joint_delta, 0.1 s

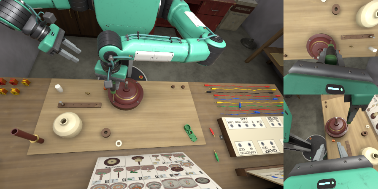R joints 79 76 -63 130 -57 70 -38, 413 -216 260, 0 67 -74, 100 1 1, 44. L joints 97 11 -86 94 97 -94 -109, 530 -61 208, 0 0 -100, -21 -98 0, 29. Torso joints 575. Base. Camera 848 -26 694, -49 16 -86, 6 99 15

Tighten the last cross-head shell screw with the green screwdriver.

R498500499500499499499500 L491501504501491496230471 T501 B500500500
